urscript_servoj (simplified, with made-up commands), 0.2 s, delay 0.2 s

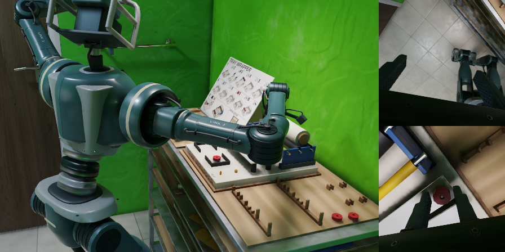R joints 77 79 -69 107 -90 99 83, 399 -406 99, 0 0 -100, -82 -57 0, 37. L joints 2 134 10 94 135 -96 10, 357 412 328, 0 0 -100, 0 -100 0, 110. Torso joints 356. Base. Camera -633 -933 640, 71 60 -37, 66 -75 3
right: servoj([1.3482, 1.3743, -1.2017, 1.8742, -1.5653, 1.7245, 1.4536])
right: rq_move(170)
left: servoj([0.0347, 2.3331, 0.1806, 1.6443, 2.3533, -1.6834, 0.1787])
left: rq_move(0)
set_torso([0.356])
set_base([0.000, 0.000, 0.0000])

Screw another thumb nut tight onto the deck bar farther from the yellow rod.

right: servoj([1.3527, 1.3764, -1.1973, 1.8761, -1.5610, 1.7327, 1.4541])
